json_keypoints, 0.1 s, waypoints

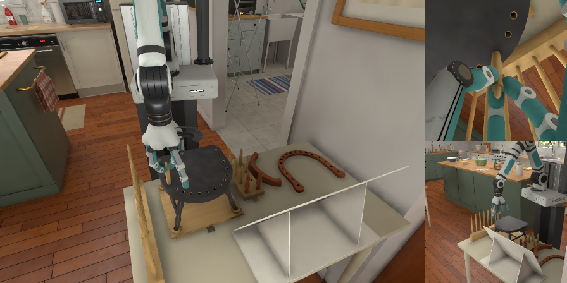R 478 12 221, 1 -1 -100, 23 -97 1, 6, tips 0 -9 146, 88 -29 145, 7 10 145, -7 10 145, -88 -29 145. Base. Camera 996 66 662, -81 12 -58, 15 99 0
{"arm": {"points": [476.5, 12.5, 340.9, 474.7, 24.5, 220.8, 480.5, -1.0, 221.0], "thumb": [0.0, -9.3, 145.6], "index": [88.5, -28.8, 145.4], "middle": [7.3, 9.8, 145.3], "ring": [-6.8, 9.5, 145.0], "little": [-88.5, -28.8, 145.4]}, "base": [0.0, 0.0, 0.000]}

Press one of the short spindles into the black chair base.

{"arm": {"points": [476.1, 11.3, 331.5, 472.8, 24.4, 211.5, 478.8, -1.6, 211.5], "thumb": [0.0, 14.8, 126.5], "index": [89.5, -28.8, 145.4], "middle": [-6.8, -9.2, 130.1], "ring": [6.2, -8.6, 129.9], "little": [-89.5, -28.8, 145.4]}, "base": [-0.3, -0.2, 0.000]}
